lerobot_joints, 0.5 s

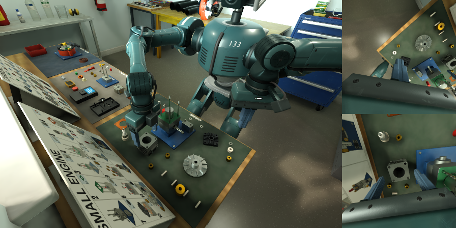R joints 100 4 -102 58 -75 86 -43, 552 -2 79, -1 0 -100, -99 -10 1, 80. L joints 139 55 -123 114 -62 88 87, 386 248 187, 0 0 -100, 59 -81 0, 0. Torso joints 264. Base. Camera 791 319 528, -56 -49 -67, -67 74 2
{"right_j1.pos": 99.8, "right_j2.pos": 3.6, "right_j3.pos": -101.9, "right_j4.pos": 58.0, "right_j5.pos": -75.5, "right_j6.pos": 85.9, "right_j7.pos": -42.9, "right_grip.pos": 73, "left_j1.pos": 139.1, "left_j2.pos": 54.6, "left_j3.pos": -122.6, "left_j4.pos": 114.5, "left_j5.pos": -62.1, "left_j6.pos": 88.2, "left_j7.pos": 87.5, "left_grip.pos": 0, "t1.pos": 263.7, "forward.pos": 0.0, "left.pos": 0.0, "turn_left.pos": 0.0}

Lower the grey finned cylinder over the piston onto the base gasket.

{"right_j1.pos": 98.3, "right_j2.pos": 3.8, "right_j3.pos": -102.6, "right_j4.pos": 58.5, "right_j5.pos": -76.4, "right_j6.pos": 84.3, "right_j7.pos": -42.5, "right_grip.pos": 73, "left_j1.pos": 139.1, "left_j2.pos": 54.6, "left_j3.pos": -122.6, "left_j4.pos": 114.4, "left_j5.pos": -62.1, "left_j6.pos": 88.1, "left_j7.pos": 87.5, "left_grip.pos": 0, "t1.pos": 263.7, "forward.pos": 0.0, "left.pos": 0.0, "turn_left.pos": 0.0}
